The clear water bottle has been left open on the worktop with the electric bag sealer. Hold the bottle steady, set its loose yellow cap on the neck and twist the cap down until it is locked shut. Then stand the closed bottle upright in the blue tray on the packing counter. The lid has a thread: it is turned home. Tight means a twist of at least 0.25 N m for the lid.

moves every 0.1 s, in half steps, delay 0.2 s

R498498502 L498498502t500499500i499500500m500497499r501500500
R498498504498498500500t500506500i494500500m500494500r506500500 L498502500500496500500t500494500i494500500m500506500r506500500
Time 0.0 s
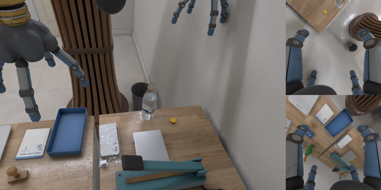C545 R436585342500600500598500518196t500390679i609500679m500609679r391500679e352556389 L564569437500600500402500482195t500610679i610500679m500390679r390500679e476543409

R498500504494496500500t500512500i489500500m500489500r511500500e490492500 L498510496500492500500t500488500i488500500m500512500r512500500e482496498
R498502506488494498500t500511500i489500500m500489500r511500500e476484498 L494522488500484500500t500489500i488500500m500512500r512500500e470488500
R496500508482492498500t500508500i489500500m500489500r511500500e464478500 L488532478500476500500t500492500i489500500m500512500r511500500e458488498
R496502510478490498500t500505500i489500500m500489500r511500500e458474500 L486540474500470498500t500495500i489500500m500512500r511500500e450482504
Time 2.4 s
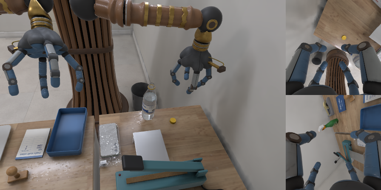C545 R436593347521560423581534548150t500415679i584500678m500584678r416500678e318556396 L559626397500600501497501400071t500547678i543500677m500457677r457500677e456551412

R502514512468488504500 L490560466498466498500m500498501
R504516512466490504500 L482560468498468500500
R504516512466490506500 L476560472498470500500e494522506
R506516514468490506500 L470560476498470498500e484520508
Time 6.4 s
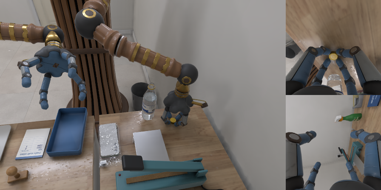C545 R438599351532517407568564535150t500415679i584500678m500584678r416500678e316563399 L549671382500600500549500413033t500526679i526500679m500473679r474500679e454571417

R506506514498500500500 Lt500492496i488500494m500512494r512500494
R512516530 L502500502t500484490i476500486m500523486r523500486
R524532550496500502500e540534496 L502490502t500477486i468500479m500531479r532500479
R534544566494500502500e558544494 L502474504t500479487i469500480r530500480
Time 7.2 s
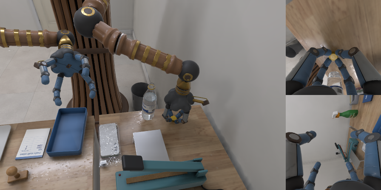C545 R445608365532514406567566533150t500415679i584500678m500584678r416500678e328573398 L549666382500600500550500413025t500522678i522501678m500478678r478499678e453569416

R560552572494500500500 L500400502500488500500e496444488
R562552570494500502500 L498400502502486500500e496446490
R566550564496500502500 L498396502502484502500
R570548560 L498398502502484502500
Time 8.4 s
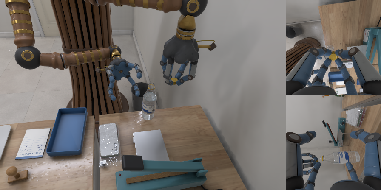C545 R491640404529507404567570525150t500415679i584500678m500584678r416500678e377621429 L536608385500600499577499436025t500522678i522500678m500478678r478500678e436536416

R562520518500500500500 L438494514502490502500
R542510512 L460496510502494502500
R520504504 L480500506
hold
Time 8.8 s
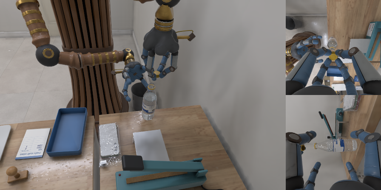C545 R508647410529505404567571524150t500415679i584500678m500584678r416500678e394622438 L519604389500600499582499443025t500522678i522500678m500478678r478500678e420534424

hold
L498498502
hold
hold
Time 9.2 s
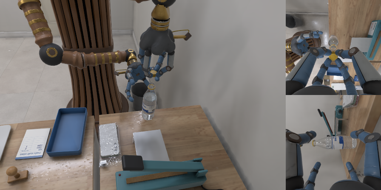C545 R511648410529506405566571525150t500415679i584500678m500584678r416500678e396622439 L517605390500600500583500444025t500522678i522500678m500478678r478500678e419535424

R498496502 L496496504
hold
L496498502
Li470498481r529503482
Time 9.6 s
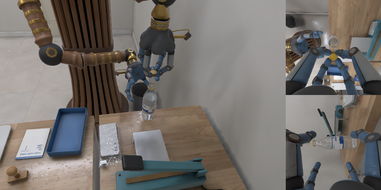C545 R511648410530506405566571525150t500415679i584500678m500584678r416500678e396622438 L517604390500600500583500444025t500522678i522500678m500478678r478500678e419534425

hold
hold
R502502490t500510500i493500500m500493500r507500500
R508504476t500515500i488500500m500488500r512500500
R512506460t500513500i487500501m500487501r513500501
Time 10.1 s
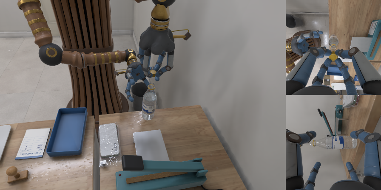C545 R511648410530506405566570525150t500415679i584500678m500584678r416500678e396622438 L517605390500600500583500444025t500522678i522500678m500478678r478500678e418534425

R514506452t500505500i487500501m500487501r513500501
R514506450t500501500i488500500m500488500r512500500
R514504454t500503500i488500500m500488500r512500500
R510502462t500509500i488500500m500488500r512500500
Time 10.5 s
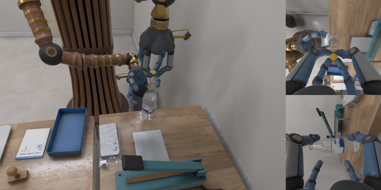C545 R513649402529506405566570525121t500430679i570500679m500570679r430500679e397620437 L517605390500600500583500444025t500522678i522500678m500478678r478500678e418534425

R506500472t500512500i488500500m500488500r512500500
R504500486t500512500i487500500m500487500r513500500
Rt500512500i487500500m500499500r513500500
Rt500512499i500501499m500502499r499500499
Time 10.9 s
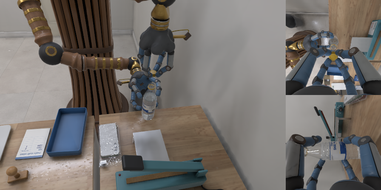C545 R516651393529506405566570525098t500438679i555500679m500556679r444500679e398619435 L517605390500600500583500444025t500522678i522500678m500478678r478500678e418534425

Rt500502499i493501497m500492498r507500497
Rt500506497i483501494m501480495r517498494
Rt500513496i475501493m501472492r526498492
Rt500516495i474502492m501473491r528499491
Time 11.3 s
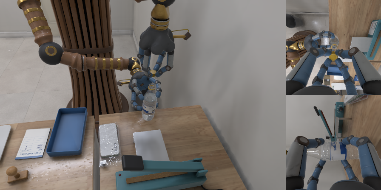C545 R516650392530506405566571525088t500447679i553499679m499554679r447502679e398618435 L517604390500600500583500444025t500522678i522500678m500478678r478500678e418534425

Ri476504492m503477492
hold
Rr525498491
Li470500482m501530481
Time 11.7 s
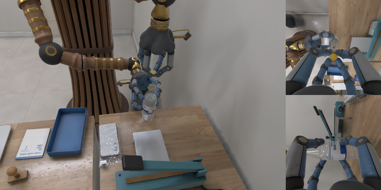C545 R517651392530506405566570525080t500448678i549497678m497547678r450501679e398618435 L517605390500600500583500444025t500522678i522500678m500478678r478500678e418534425

hold
Ri477505492m505479492r526497491
hold
hold
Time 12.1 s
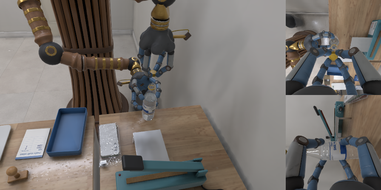C545 R517650392530506405566570525080t500448678i549497678m497547678r450501679e398618435 L517605390500600500583500444025t500522678i522500678m500478678r478500678e418534425

L496510504492500498500t500478487i469499481m500530480
Ri477506492m506479493r525496491 L496524506484500494500
L494534508478500492500
L494538508474500492500e470524520
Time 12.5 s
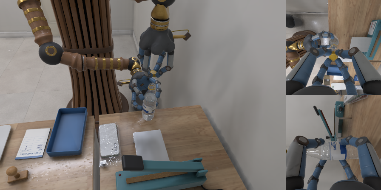C545 R517651392530506405566570525080t500448678i549497678m497547678r451501679e398618435 L517605390500600499583500444025t500522678i522500678m500478678r478500678e418535425

L494536508476500492500e476520518
L496528508482500494500
Rm507479493r526495491 L498522506490500496500
L498518502
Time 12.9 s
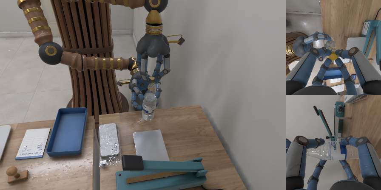C545 R517650392530506405566570525080t500448678i549498678m497547678r450501679e398618435 L516614390505598481582485445025t500522678i522500678m500478678r478500678e411540429

L500512498
L500502494
L502498492
Ri477507492m508480493r525494491 L502498492504500500500
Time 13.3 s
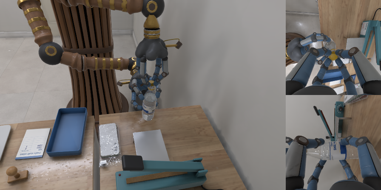C545 R517651392530506405566570525080t500448678i549498678m498547678r451500679e398618435 L516618390507597477582481446025t500522678i522500678m500478678r478500678e410543430

R498498502 L500500492514500504500
L500500492524500508500
L500502494528500510500
L500504498528500508500
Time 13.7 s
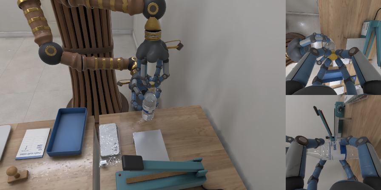C545 R516650392530506405566570525080t500448678i549498678m498547678r451500679e398618435 L517618389506598481582485445025t500522678i522500678m500478678r478500678e412542429

L498506502518500506500m501531480
Rm509480493 L498506506
L496504506
hold
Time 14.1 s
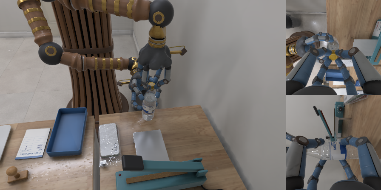C545 R516650392530507405566570525080t500448678i549498678m498547678r451500679e398618435 L517619388501600499583499444025t500522678i522500678m500478678r478500678e419542425

hold
Rt499515495i477508492m510480493r525493491
L498504502500504500500
L498504502500526500500
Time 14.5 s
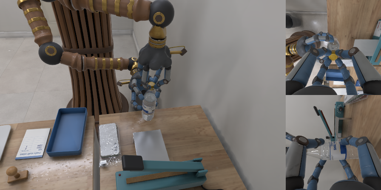C545 R516650392530506405567570525080t500448678i549498678m498547678r451500679e398618435 L517620389500600500583500444025t500522678i522500678m500478678r478500678e419542425

L496504504500552500500e500504500
L496504502500574500500
L496504502500588500500
L498504502500594500500e504510498
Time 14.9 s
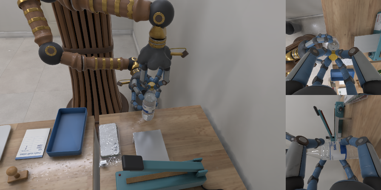C545 R516650392530506405566570525080t500448678i549498678m498547678r451500678e398618435 L517620389500600500570500429025t500522678i522500678m500478678r478500678e419543425

Re504494494 L498504502500594500500
L496504502500594500500
L496504502500594500500
L496504502500594500500e504520500
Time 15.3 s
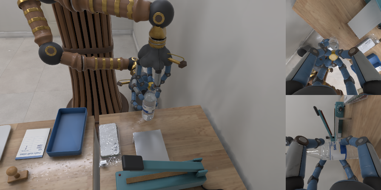C545 R516650392530506405566570525080t500448678i549498678m498547678r451500679e399618435 L517620389500600500518500402025t500522678i522500678m500478678r478500678e419544425

Ri477509493m511480493r525492491 L496506502500596500500
L496506502500596500500e502514500
L496506502502594500500
L496506502502594500500t500478486i469501480m502531479
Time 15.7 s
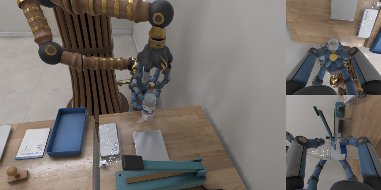C545 R516650392530506405567570525080t500448678i549498678m498547678r451500679e399617434 L517620389500600500442500419025t500522678i522500678m500478678r478500678e419548425

L498506502500594500500e504514500
L496506504500594502500
L496506504500594502500
L496506502500594500500e506520500
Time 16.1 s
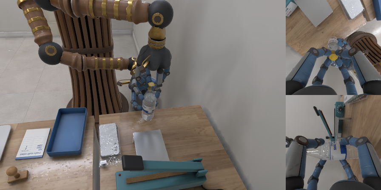C545 R516650392530506405567570525080t500448678i549498679m498547678r451500679e399618434 L517620389501600500405501468025t500522678i522500678m500478678r478500678e419551426

L496506502500594500500
L496506502500596500500
Rt499515495i477510492m512480493r525491491 L498506504500596500500e504522502
L498506504500594500500
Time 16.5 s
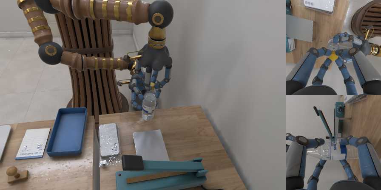C545 R516650392529506405567570525080t500448678i549498679m499547678r451500678e399618434 L517620389500600500407500537025t500522678i522500678m500478678r478500678e419554426

L496506502502594502500e508520500
L496506502502594500500
L498508504500594500500e506524502
L496508504500594502500e506524502
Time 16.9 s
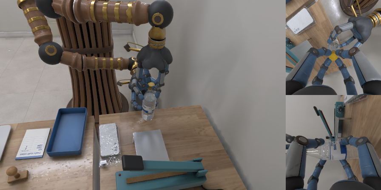C545 R516650392530506405567570525080t500448678i550498679m499547678r451500678e399618434 L517620389500600500455501589025t500522678i522500678m500478678r478500678e419558426

L496508502500594502500e508526502
L498508502500596500500e508528504
L498508504500596500500i470502481m504530481r530499482e508528504
Rt499515495i477511492m512480492r525490490 L498508504500592500500t500478487i471504482m507530481r530495482e502498498
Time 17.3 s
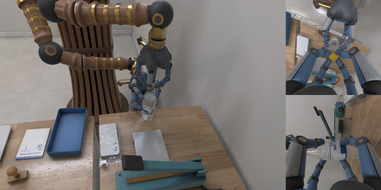C545 R516650392529506405567570525080t500448678i550498679m499547678r451500679e399618434 L517621389500600500532500595025t500522678i522499678m499478678r478502678e420563427

L498506502500588500500i472508483m511530481r530492482e502484494
L498506502500578500500i474511483r531490481
L498506502500568500500i473514483m515529481r529487482e506518502
L498506502500554500500i473516482m516529481r529485482
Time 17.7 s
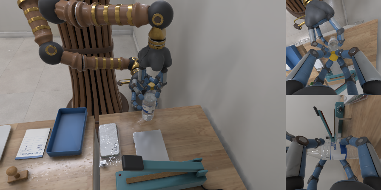C545 R516650392529506405567570525080t500448678i549498679m499547678r451500679e399618434 L517621389500600500585500553023t500522678i519493677m492479677r478508678e420563427

L498506502500542500500t499478487i473517482m518528481r529484482
L498506502502530500500t499477486i473520482m519528482r527481483
Lt499477486i473523482m521527482r526479484
Rt499515495m513479492r525489490 Lt499477486i472526481m522527482r525477484
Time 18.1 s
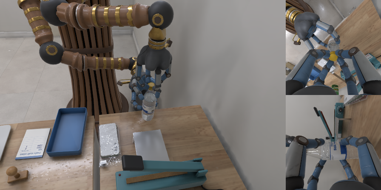C545 R516650392528506404567570524080t500448678i549498678m499547678r451500679e400618435 L517621389500600499599500516022t500522678i519490676m490480676r480510677e421566428

Lt499477486m523527482r525475484
Lt499478486i472523481m521527482r525477484
L498502502500500500500t499489495i486512493m510514493r513494494e500494498
L498498502500494500500t500501500i499500500m500501500r500501500
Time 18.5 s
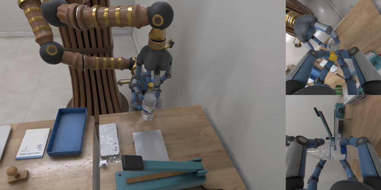C545 R516650392528506404567570524080t500448678i549498678m499547678r451500679e400618435 L517621389500600500599500511022t500522678i520491677m491480676r480510676e421567428

L498494502500492500500i501500500m500499500r499500500
L498494502500492500500t500501499i502501500m501498500r498498500
L498492502t500501499i502501500m502498500r498498500
L496488504t500502500i503501500m501497500r497498500
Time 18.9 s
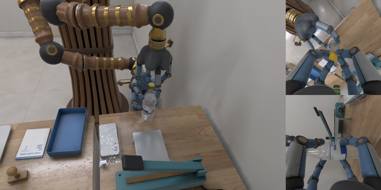C545 R516650392529506404567570525080t500448678i549498678m499547678r451500679e399618435 L517621389500600500599500517026t500524679i521489677m489479677r479512677e421565427

L498480504500500500500t500509500i511505501m505489501r488495501
L498476502t500516500i516507501m507484502r483492501
L500462502t500516500i518507501m507482502r482492501e504474490
L506442502i513505501m505487501r488495501e500436484
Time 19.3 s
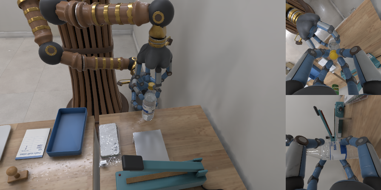C545 R516650392529506405566570525080t500448678i549498678m499547678r451500679e399618434 L517619389500600500598500519031t500527678i524490677m490476676r476510677e421564427

R498492502t499515495i477512492r525488490 L514426504r493497501e510420478
R498480502 L526418508e524434476
R492458498498502500500 L538416510e534426474
R484434496 L546418510e538412474
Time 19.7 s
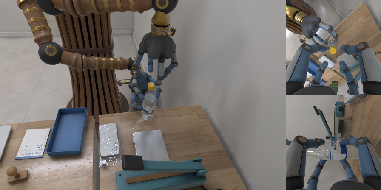C545 R516650392530507405566570526080t500448678i550498679m499547678r452500678e399618434 L518607389500600500598500519068t500544678i543499679m499457678r457501678e421552424

R464428490500504500500e488498482 L546426510e540412478
R434440480e440500468 L542436512e538418484
R410458472498502498500e416502464 L532450510e532444490
R398480468498504498500e408508472 L518468506
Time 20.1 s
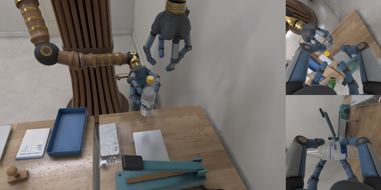C545 R513639391528507404566571524080t500448678i550498679m499547678r452500678e395616430 L528590391499600500598501519069t500544678i544499679m499456678r455500679e429534419

R396494468e408508480 L508480502
R398498468498506500500e408504484
R398500468e408500488 L500498504
R398502468498506500500t499515496i477513492m513479492e408496488
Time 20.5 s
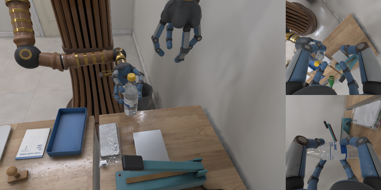C545 R495634385527507404567570524080t500448678i550498679m499547678r452500678e374617424 L534582392500600500598500519069t500544678i544499679m499456678r455500679e434525418

R398502468e408492490
R398500468498504500500e408486492
R398500468498506498500e408482494
R400502468e412478496
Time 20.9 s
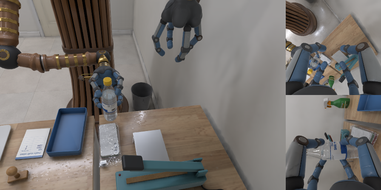C545 R470634377524507403567571522080t500448678i550498679m500548678r452500678e353616421 L534582392500600501598500519069t500544678i544499679m499456678r455500679e434525418

R400502468500504500500
R400500468500506502500
R408500470
R418500474498504500500
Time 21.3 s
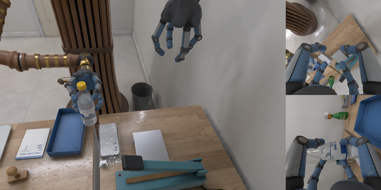C545 R451635371522506403568570520080t500448678i550498679m500548678r452500678e332611420 L534582392500600501598500519069t500544678i544499679m499456678r455500679e434525418

R436500480
R460500488
R480498496500502500500
R494498500
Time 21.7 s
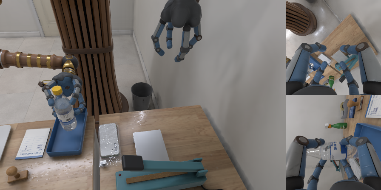C545 R431636365520506402568571518080t500448678i550498679m500548678r452500678e316605421 L534582392500600501598500519069t500544678i544499679m499456678r455500679e434525418

hold
hold
hold
hold
